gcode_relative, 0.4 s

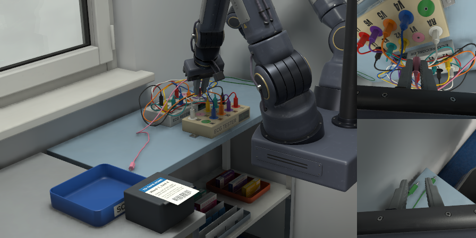R 418 -404 114, -50 -46 -73, -70 72 2, 29. L 432 47 125, 40 -31 -87, 53 85 -6, 13. Base. Camera -616 1417 707, 59 -72 -36, -78 -63 -3

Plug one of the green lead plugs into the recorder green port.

T1 G91 G1 X2.7 Y-16.0 Z-49.7 A-8.6 B7.8 C-1.5 S29.2
T2 G91 G1 X-1.9 Y-3.8 Z-36.4 A0.9 B-4.1 C1.5 S0.4
